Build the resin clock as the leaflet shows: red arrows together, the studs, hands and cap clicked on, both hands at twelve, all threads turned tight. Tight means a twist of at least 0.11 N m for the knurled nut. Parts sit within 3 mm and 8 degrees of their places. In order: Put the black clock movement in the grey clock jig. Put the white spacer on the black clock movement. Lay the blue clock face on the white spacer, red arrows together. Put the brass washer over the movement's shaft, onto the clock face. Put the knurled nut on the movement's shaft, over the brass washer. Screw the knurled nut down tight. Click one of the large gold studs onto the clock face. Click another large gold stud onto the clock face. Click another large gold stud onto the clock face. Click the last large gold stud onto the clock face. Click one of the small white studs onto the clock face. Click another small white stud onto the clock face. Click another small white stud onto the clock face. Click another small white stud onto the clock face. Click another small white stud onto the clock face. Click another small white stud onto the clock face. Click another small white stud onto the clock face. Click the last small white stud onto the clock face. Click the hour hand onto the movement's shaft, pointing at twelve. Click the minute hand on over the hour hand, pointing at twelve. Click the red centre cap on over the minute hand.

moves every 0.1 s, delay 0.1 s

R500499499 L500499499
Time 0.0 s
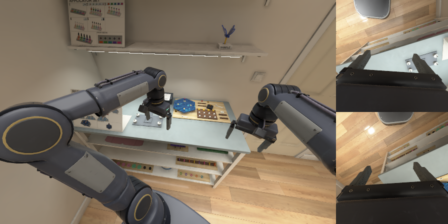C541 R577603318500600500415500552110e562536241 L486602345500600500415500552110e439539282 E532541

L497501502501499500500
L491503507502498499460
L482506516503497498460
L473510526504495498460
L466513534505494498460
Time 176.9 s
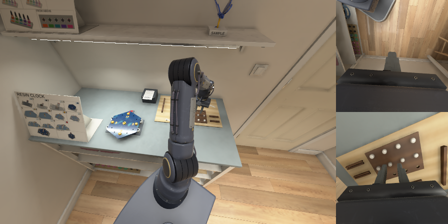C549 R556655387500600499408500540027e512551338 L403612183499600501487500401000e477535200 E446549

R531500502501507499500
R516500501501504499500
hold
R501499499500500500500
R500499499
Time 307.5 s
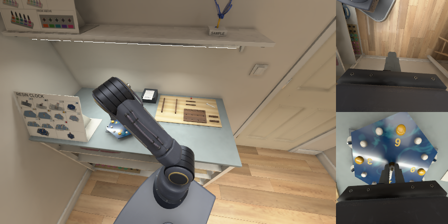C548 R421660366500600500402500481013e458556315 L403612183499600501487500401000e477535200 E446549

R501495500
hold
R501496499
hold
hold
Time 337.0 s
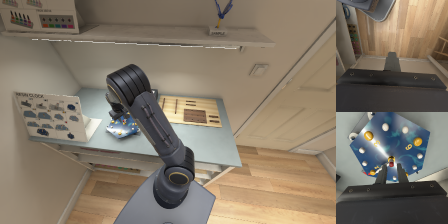C549 R422652365486598511437500422025e473546313 L403612183499600500487500401000e477535200 E446549

R519508458492500490500
R517510465494500492500
R512507477496500495500
R506503488497500497500
hold
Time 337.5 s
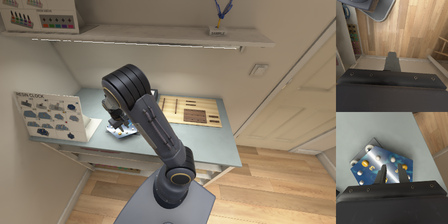C549 R430655348499600501437500423028e473543308 L403612183499600500487500401000e477535200 E446549

R501499499
hold
R501500500
R500504499
R500509499500501500500
R500513499
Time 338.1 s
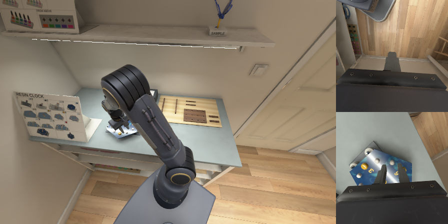C549 R430656347500600500437500422028e473544308 L403612183499600500487500401000e477535200 E446549

R501514499
R501511500
R501508500
R500503500501500501500
hold
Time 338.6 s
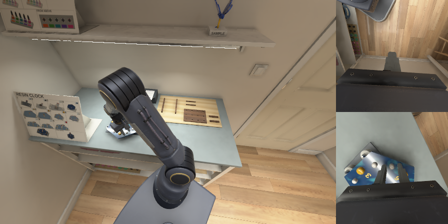C549 R430662347500600500436500423028e469547310 L403612183499600500487500401000e477535200 E446549

R501499499
R501499499500500500472
hold
R501499500
hold
hold
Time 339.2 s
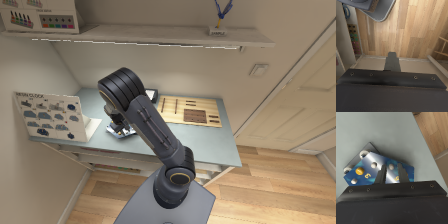C549 R430662346500600500436500423023e469546309 L403612183499600500487500401000e477535200 E446549

hold
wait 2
R501497500e499500496
R501496500
R501495499
hold
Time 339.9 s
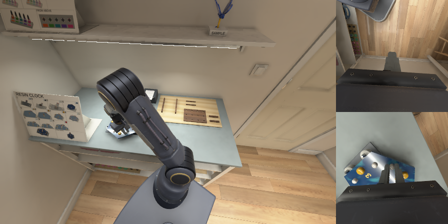C549 R430661347500600500436500423013e469546309 L403612183499600500487500401000e477535200 E446549

hold
hold
R501499499
R501500499
R500502499
R500502499500500500513
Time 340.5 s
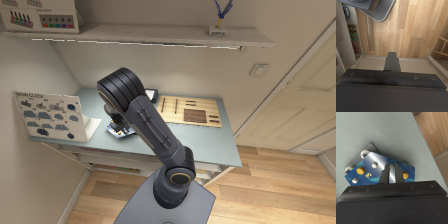C549 R430661347500600500436500423013e469546308 L403612183499600500487500401000e477535200 E446549

hold
hold
hold
hold
hold
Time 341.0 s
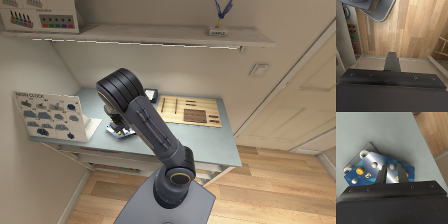C549 R430662346500600500436500423026e468546309 L403612183499600500487500401000e477535200 E446549

hold
R501493500
R503485500
R508475500
R516467500500500500534
R528466501
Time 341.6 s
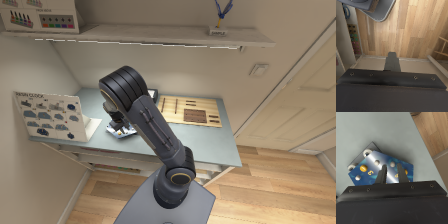C549 R431656347500600500436500423026e473543307 L403612183499600500487500401000e477535200 E446549

R539468503
R546470504
R548470503
R547471503
R545473503
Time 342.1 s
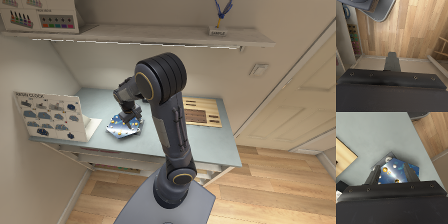C549 R451639348499600500436500423060e498534305 L403612183499600500487500401000e477535200 E446549

R536479502
R525486502
R512493501
hold
hold
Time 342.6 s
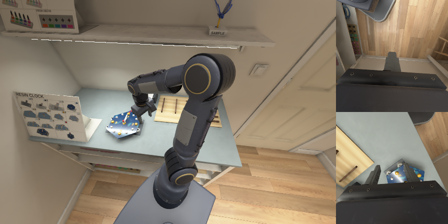C549 R466630350499600500436500423060e521535307 L403612183499600500487500401000e477535200 E446549

hold
hold
hold
hold
hold
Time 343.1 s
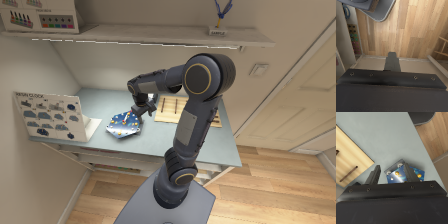C549 R466630350500600500436500423060e521535307 L403612183499600500487500401000e477535200 E446549

hold
R500499499
hold
hold
hold
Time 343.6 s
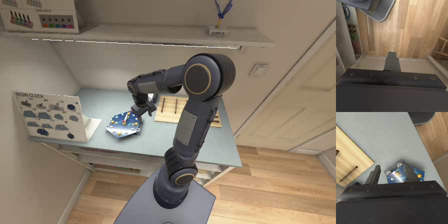C549 R466629350500600500436500423060e521535307 L403612183499600500487500401000e477535200 E446549

done
